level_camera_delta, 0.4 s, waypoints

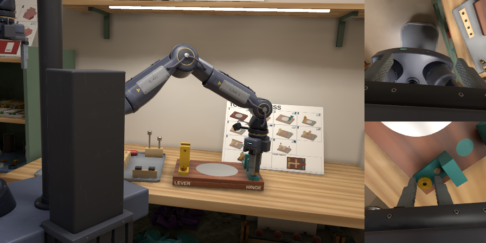R 271 368 1149, -2 100 -1, 61 2 79, 31. L -529 32 1021, 0 100 0, 61 0 79, 110. Base. Camera 436, 1 17 98, 100 -4 0

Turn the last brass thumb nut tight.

R499500500500500500469 L500500500500500500500 B500500500
